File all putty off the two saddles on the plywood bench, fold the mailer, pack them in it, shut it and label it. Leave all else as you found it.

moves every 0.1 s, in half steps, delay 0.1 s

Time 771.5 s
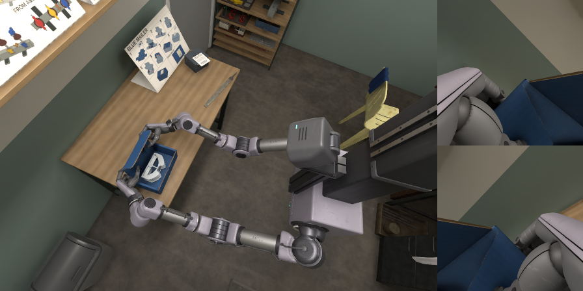C564 R439740360455518413411500546018t515522624i521555624m505555624r489540560l473537555e559752365 L430740330513518598599500487021t515478624i521441625m505441624r488459560l473462555e528744266

Rt500508499i499493499m500494499l500501498 Lt500493499i500503500m500503500
R499500496i499493499m500494499r500501498l500501498
Rt500508498i499493498m500494498r500501499l500501498 Li500502500m500502500
Ri499493498m500494498r500501499 Lt500494500i500503500m500503500
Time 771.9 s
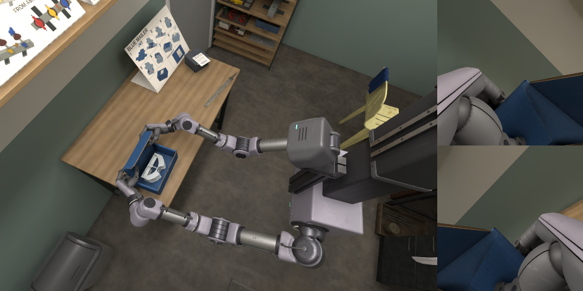C564 R439740359455518413411500546008t515527623i521550624m505550624r488541557l473538553e558752365 L430740330513518598599500487014t515474624i521444624m505444624r488459559l473462555e528744266

Rt500505500i500497500m500497500r500502499l500501499 Lt501494499
Rt500502500i500498500m500498500 Lt501494499i500503500m500503500
Rt500501500i500499500m500499500r500500501l500501500 Lt501493498i500504499m500504499l500500499
Rt499500500i500499500m500499500r500499503l500500502 Lt500493499i500504499m500504499r500499499l500499498
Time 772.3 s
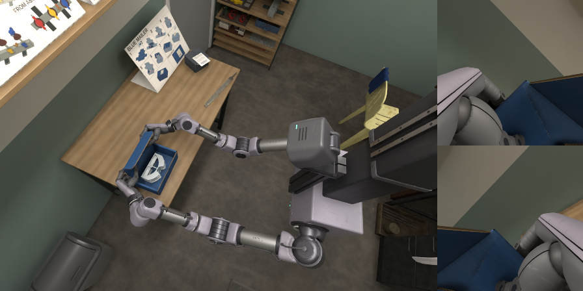C564 R439740359455518413411500546006t515528624i521549625m505549624r488543556l472539551e558752365 L430740330513518598599500487009t515471624i521447625m505447624r488459559l473462555e528744266

Rr500498504l500499503 Lt500496499
Rt500499500m500500501r500499504l500499503 Lt500498500i500502500m500502500r500500499
Rt501502500i500498499m500498499l500499503 Lt500496499i500503499m500503499r500501500l500500501
Rt501507499i500496499m500496498r500500501l500500501 Lt501491498i500504499m500505498l500500499
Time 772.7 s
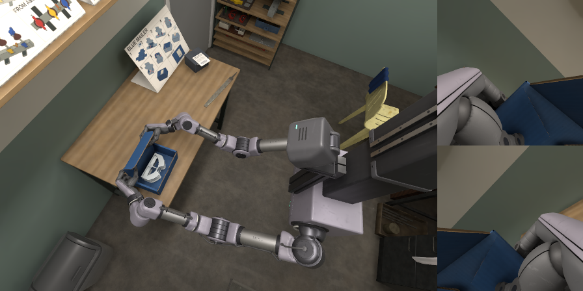C564 R439740359455518413411500546008t514526624i520548625m505549625r488541559l473539554e558752365 L430739330513517598599500487006t515470624i521448625m505448625r488458558l472461553e528744266

Rt501510498i500496498m500495497r500501499l500501498 Lr500499499
Rt500512498i500495498m500494498r500501498 Lt501490498i500505499m500505498r500499498l500499498
Ri499493497m500493497r500501498 Lt501494499i500504499m500504499
Rr500500498l500501498 Lt501493499
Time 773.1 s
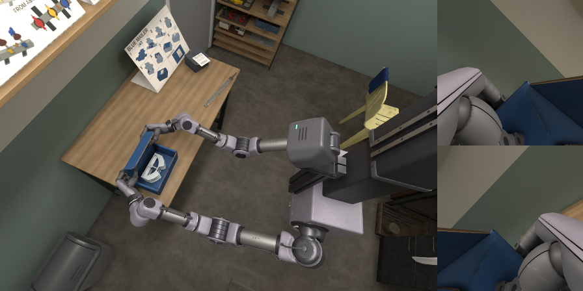C564 R439740359455518412411500546005t514528624i520548625m505548625r488542558l472539553e558752365 L430739330513517598599500487005t515469624i521449625m505449625r488458557l472460551e528744266

Rm500493497r500500498 Lt501492498i500505498m500505497
Lt501491497
Lt501490497m500505497r500499499
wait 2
Rt501507499i500496499m500496498 Lt500494499i500503499m500503499
Rt500501500i500499500m500499500 Lt500499500i500501500m500501500
Rt500499500i500501500m500501500 Lt500501500i500499500m500499500
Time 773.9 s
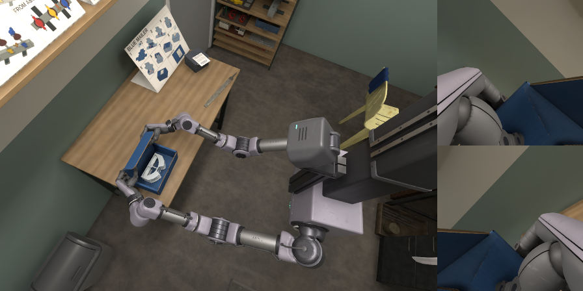C564 R439739359455518412411500546005t514527624i520547625m505547625r488542556l472540551e558752365 L430739330513517598599500487005t515469624i521449625m505449625r488457556l472460551e528744266

Ri500502500
Rt500499500m500501500 Lt500501500i500499500m500499500
Ri500501500m500501500 Lt500501500i500499500m500499500
Rt500496500i500504500m500504500 Lt500504500i500496500m500496500
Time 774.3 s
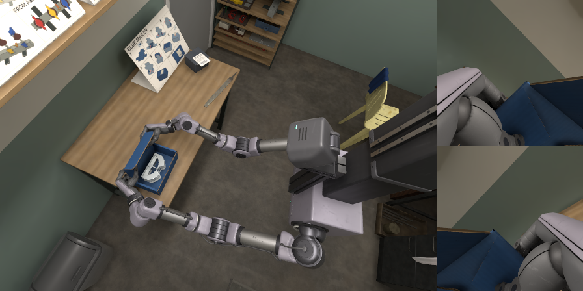C564 R439740359455518412411500546009t514525625i521549625m505549625r488543556l472540551e558752365 L430740330513517598599500487008t515471624i521448625m505447625r488457556l472460551e528744266

Rt501494499i501511500m500512499r500499502l500499503 Lt500508500i501489500m500489500r500502504l500501503
Rt501491499i501514500m500518499r500498508l500499504 Lt501512500i502484500m500484500r500501505l500501504
Rt501488499i502518501m500519500r500498507l500499504 Lt501515499i502483500m500484500r500502508l500501504
Rt501486499i502517501m500516501r500499506l500499504 Lt501517499i501485500m500486500r500501506l500501504
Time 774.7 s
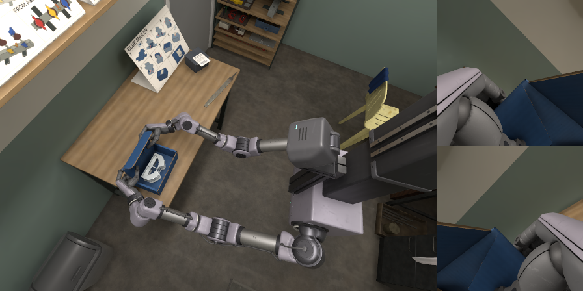C564 R439740359455518413411500546026t515519624i521558624m505560624r488541558l472539554e558752365 L430740330513518598599500487027t515479624i522438625m505437625r488458558l472461554e528744266

Rt501485499i501515501m500512501r500499508l500499504 Lt500517498i501488500m500488500r500500506l500501504
Rt500485499i501512500m500511500r500499508l500499503 Lt500517498i501489500m500489500r500500506l500501503
Rt500490500i501510500m500509500r500500508 Lt500511499i501492500m500492500r500501506l500501502
Rt499499501m500506500 Lt500499501r500501505
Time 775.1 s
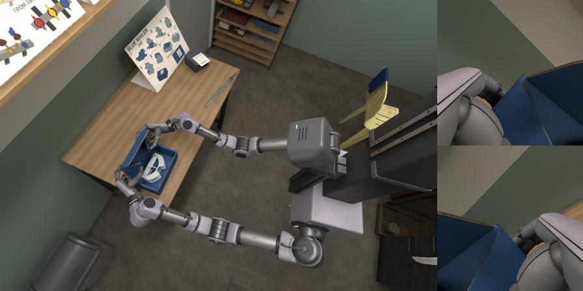C564 R439739360455518413411500546063t516501623i523578626m505578625r489539566l473538559e558752365 L429739330512518598599500487065t515500622i523420625m505420625r489459565l473462558e528744266

Rt500504501 Lt500493502r500501504
Rt500505501 Lt500492502
Rt500504501 Lt499494501
Lt499495501
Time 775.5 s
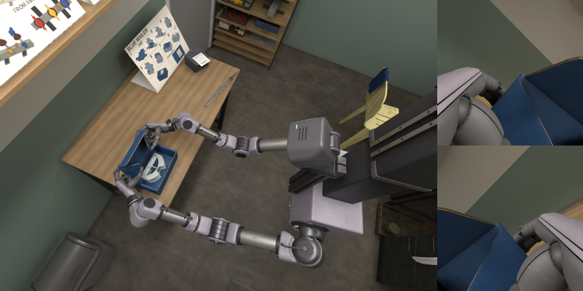C564 R439739360455519413411500546069t515500624i524584626m505584625r489540569l473538559e558752365 L429739329512518598599500488068t515499624i524416625m505416625r489460570l473463559e528744265

Rr500500502 Lr500501501
Rt499502500r500500501 Lr500501500
Lt500498500
Rr500500501 Lr500500499
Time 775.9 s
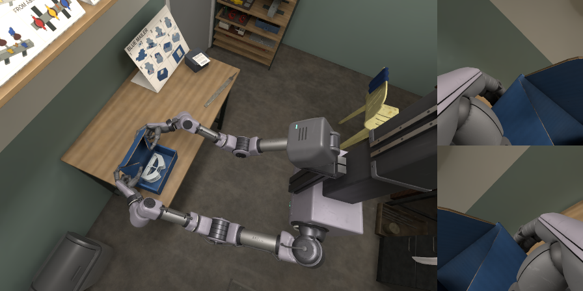C564 R439739360455519413411500546068t515502625i524584626m505584625r489540569l473538559e558752365 L429739329512518598599500488064t515495625i524416625m505416625r489461570l473463559e528744265

Rr500500499 Lr500500499
Rt500501500 Lr500500498
Rr500500499 Lt501500500r500500498
Lr500499498
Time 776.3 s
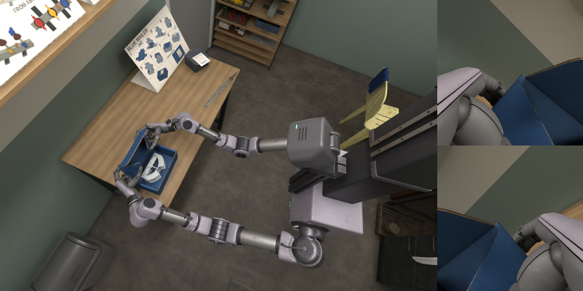C564 R439739360455519413411500546067t514502624i524584626m505584625r489540567l473538559e558752365 L429740329512518598599500487064t515495625i524416625m505416625r489461568l473463559e528744265

Lr500499498
Rt501501500r500499501 Lr500499499
hold
Lt500501500
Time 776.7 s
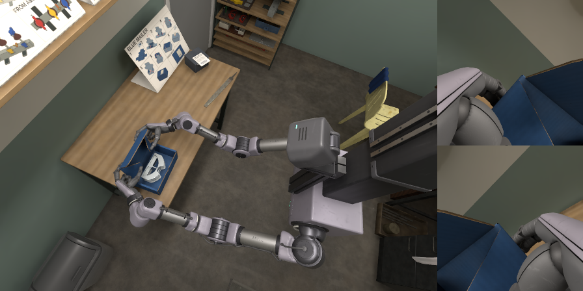C564 R439739360455518413411500546067t515502624i524584626m505584625r489540566l473538559e558752365 L429740330512518598599500487064t515495625i524416625m505416625r489460565l473463559e528744265

Lr500500501
hold
Rt501500500 Lr500500502
hold
Lr500500502
Lr500500502
Rt499500500r500500502
Lr500500502
Lr500500502
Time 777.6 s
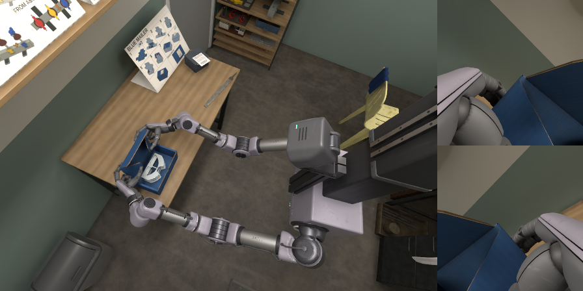C564 R439739360455518413411500546067t515502624i524584626m505584625r489540566l473538559e558752365 L429740330512518598599500487065t515496625i524416625m505416625r489460565l473463559e528744265

Lr500500502
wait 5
Lr500499502
Lt500500499
hold
hold
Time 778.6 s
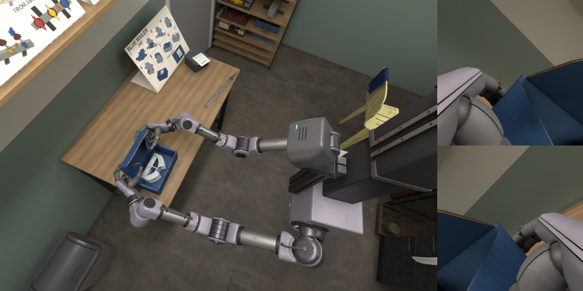C564 R439739360455518413411500546067t515502624i524584626m505584625r489540566l473538559e558752365 L429740329512518598599500488065t515496624i524416625m505416625r489460566l473463559e528744266

R500502492 L503500505
R502502493 L504500501
R503502495 L504500499t500500501r500500501
R503502497 L503500497
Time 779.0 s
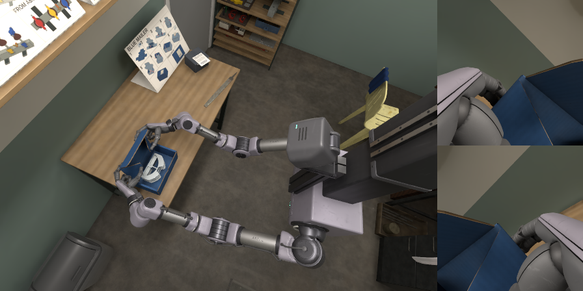C564 R439739360455518413411500546067t515502624i524584626m505584625r489540566l473538559e559752365 L430739329512518598599500487065t515497624i524416625m505416625r489460567l473463559e528744265

R504502499 L503500495
R504500501 L501500496r500500499
R505500503t501500500 L500500494t500499500
R505500505r500500499 L502500493
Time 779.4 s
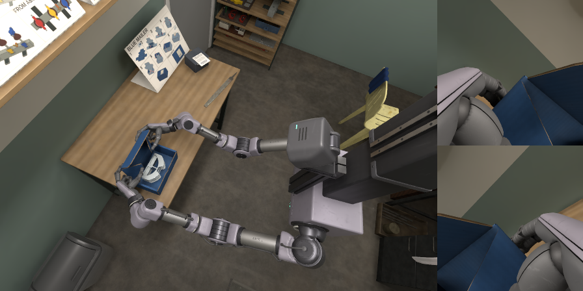C564 R440740360455518413411500546068t515502624i524584626m505584625r489540567l473538559e559753365 L430740329513518598599500487066t515497624i524416625m505416625r489460567l473463559e529745265

R505500505 L502500493
R505500505 L502500493t501499500
R505500505 L500500494
R505500503 L500500494
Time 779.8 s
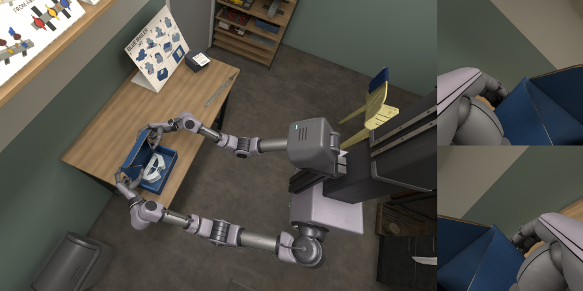C564 R441740361455518413411500546068t515501624i524584626m505584625r489540567l473538559e560754366 L431740327513518598599500487065t515497624i524416625m505416625r489460567l473463559e529746264

R505500503t500501500 L502500493t500499500
R505500505 L502500493
R507500513 L499500488
R510500531 L493500471
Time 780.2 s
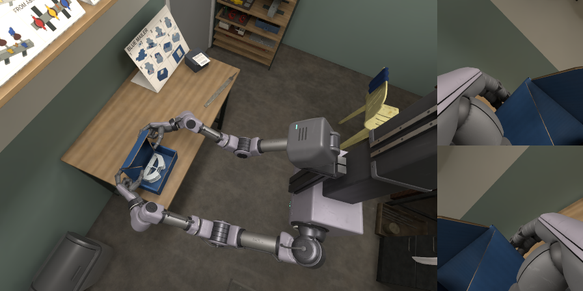C564 R443740362455518412411500546068t515501624i524584626m505584625r489540566l473538559e561755366 L431740325513518598599500487065t516496624i524416625m505416625r489460567l473463559e530747263

R513500544 L485500456
R516500548 L484498450t499500500
R516500548 L484498450
R516500550t500501500 L486502450t500499500
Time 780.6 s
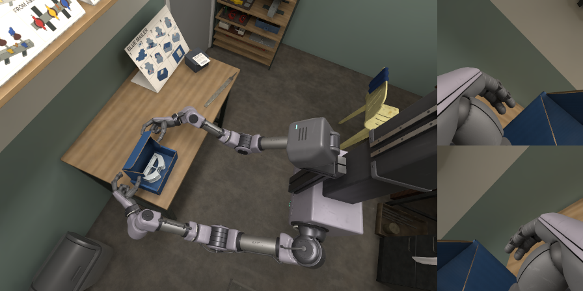C564 R445740370455518413411500546067t515502624i524584626m505584625r489540566l473538559e563755373 L429739317513517598599500487065t515496624i524416625m505416625r489460567l473463559e528746257

R514500550t500502500 L486500452
R514500550t500503500 L484500452t500498500
R514500550t499503500 L484500450t500497500
R516500550t499503500 L486500450t500497500
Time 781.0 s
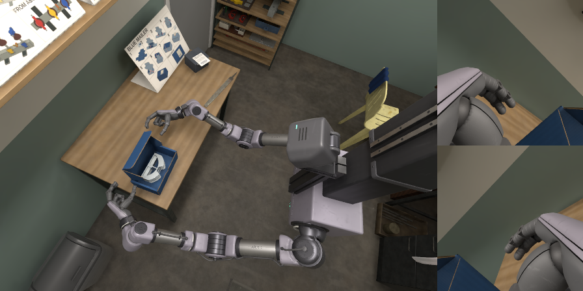C564 R449740381455518413411500546066t516503624i524584626m505584625r489540566l473538559e566755381 L425740306513517598599500487064t515495624i524416625m505416625r489460567l473463559e525743250

R514500540t500503500 L487498458t500497500
R508500523t500503500 L492500477
Rt500503500
Lt500499500
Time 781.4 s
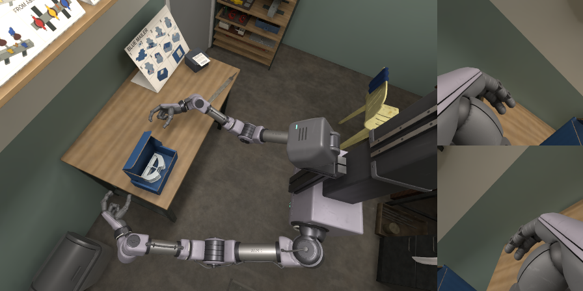C564 R452740389455518413411500546062t515507624i524584626m505584625r489540566l473538559e568754387 L423740298513517598599500487061t515492624i524416625m505416625r489460567l473463559e523739246

hold
Rt502502500i500502500
Rt523512501i501511499m500509501r500500503l500500501
Rt548537491i504534491m500526501r500504526l500499511
Rt552559473i505545481m500549491r498540552l498515536
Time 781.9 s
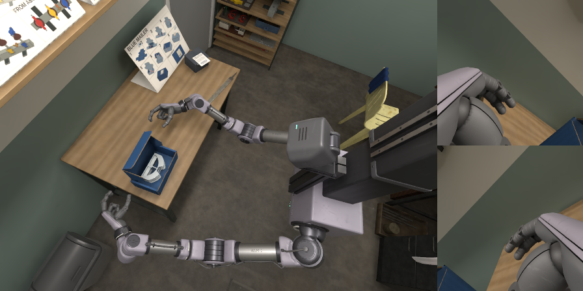C564 R451739389455518413411500546061t521511625i524588626m505586626r489540567l473538559e568754387 L423740298513518598599500487060t515491624i524416625m505416625r489460567l473463559e523739246

Rt527572457i505541476m500552481r492592535l489556541
Rt493562459i503525481m500539478r491598502l483581515
Rt483536476i502513489m500519485r494564478
Rt487514492i501504496r498517489
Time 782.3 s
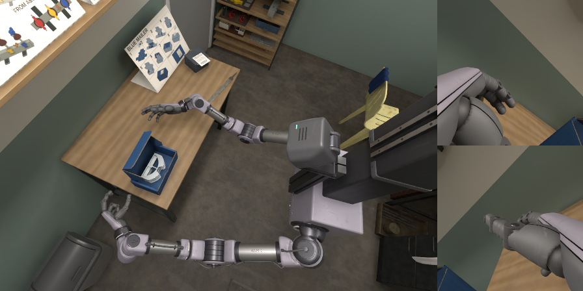C564 R451739389455518412411500546039t572588584i530638602m505645610r482622615l463589605e568754387 L423740298513517598599500487060t515491624i524416625m505416625r489460567l473463559e523739246

Rt496499504i499495505m500485511l499505495
Rt493490512i498488512m500430521r504465519l504484510
Rt486484516i497475519m500395488r508414506l512442510
Rt478483513m500414449r508403463l516422479
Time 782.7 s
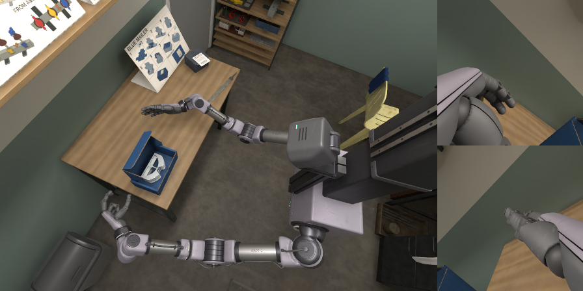C564 R451739389455518413411500546019t557598582i529637604m505626621r481632609l458614593e568754387 L423740298513517598599500487060t515491624i524416625m505416625r489460567l473463559e523739246

Rt481488507i499487508m500460442r504438439l511441453
Rt488493502i499491504
Rt496495502i499493503l500498480
Rt498497502m500500497r500500495l500501494
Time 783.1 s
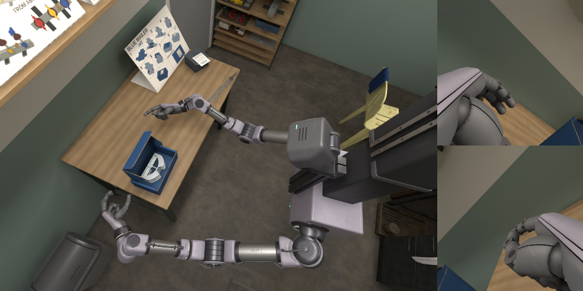C564 R452739389455518413411500546000t534581594i527615619m505540567r489537563l473536560e568754387 L423740298513517598599500487060t515491624i524416625m505416625r489460567l473463559e523739246

Ri501509496
Ri502516492r500500499
Ri502515491
Ri501512492
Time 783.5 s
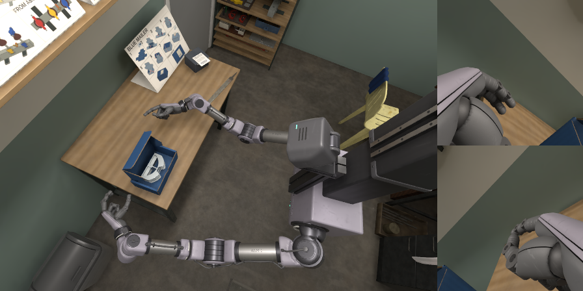C564 R451740389455518413411500546000t532578596i527620617m505540565r489537558l473536554e568754387 L423740298513517598599500487060t515491624i524416625m505416625r489460567l473463559e523739246

Ri501511491
Ri501511491
Ri501508492
Ri501507492
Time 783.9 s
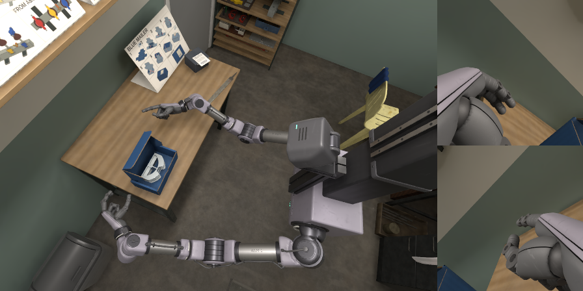C564 R451739389455518413411500546000t532578596i529635606m505540564r489537558l473536554e568754387 L423740298513517598599500487060t515491624i524416625m505416625r489460567l473463559e523739246

Ri501505494
hold
Ri501505494
Ri501505494
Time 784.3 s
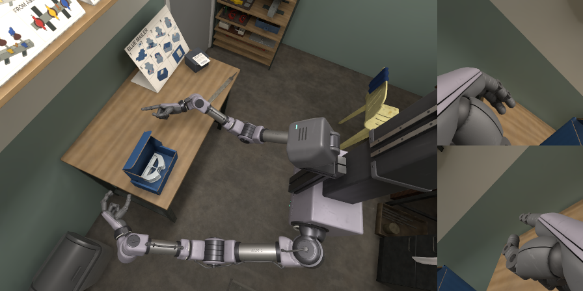C564 R451739389455518413411500546000t532578596i530642599m505540564r489537558l473536554e568754387 L423740298513517598599500487060t515491624i524416625m505416625r489460567l473463559e523739246

hold
Ri500502498 Lt514489500i501491500m500512500r500502493l500501495
Lt514478501i501488500m500508503
Ri500499501 Lt511470497i502483498m500516496r500502494
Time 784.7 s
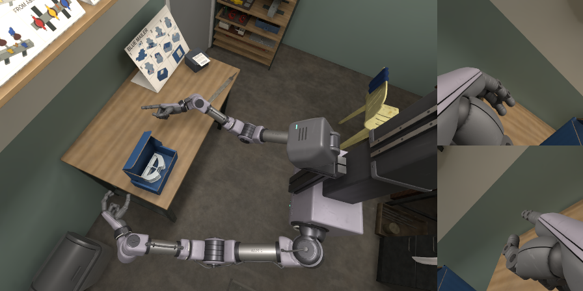C564 R451739389455518413411500546000t532578596i531645595m505540564r489537558l473536554e568754387 L423740298513517598599500487054t523486625i524411625m505422625r489461563l473463557e523739246

Ri500498502 Lt504462487i502483496m500516495
Lt502462481i502483495m500516494
Lt501466477i502483494m500515493
Lt501473476i502484492m500514492
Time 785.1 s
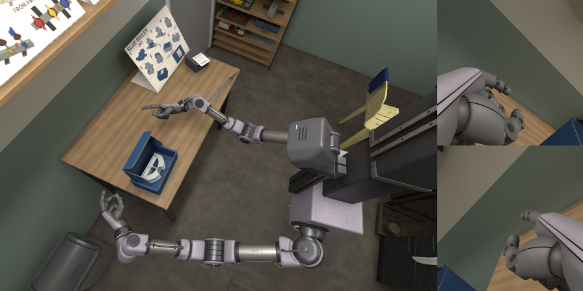C564 R451739389455518413411500546000t532578596i530643597m505540564r489537558l473536554e568754387 L423740298513517598599500487011t530441611i527389621m505440620r489462559l473464554e523739246

Lt501481480i501487493m500513491
Li501490493m500512490
Li501491492m500511489
Lm500510489
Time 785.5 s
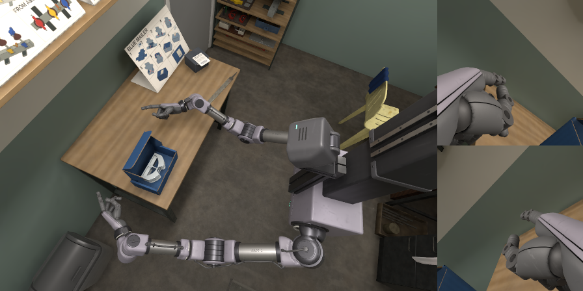C564 R451739389455518413411500546000t532578596i530643597m505540564r489537558l473536554e568754387 L423740298513517598599500487000t531418588i528373613m505458608r489462559l473464554e523739246

Li501494495m500509488
Li501494495m500508488
R500498500504498499500 L516498504498504500500i501494495m500507488
R503490497515490494500 L554490518494516501500i501494495m500505489
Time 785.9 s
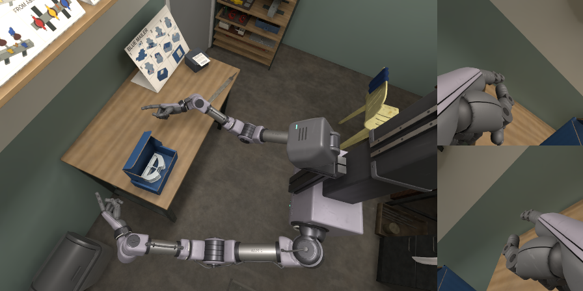C564 R451740389455518412411500546000t532578596i530643597m505540564r489537558l473536554e568754387 L423739298513518598599500487000t531417588i529367608m505469593r489462559l473464554e523739246

R508484498524482490500 L585482526488526503500i501495494m500502491
R510482500528480489500 L595470526486526503500i501495494m500500493
R508484498531482490500 L594456522486526503500i501495494m500499495
R507484496531482490500 L592448521486526503500i501495494m500498495
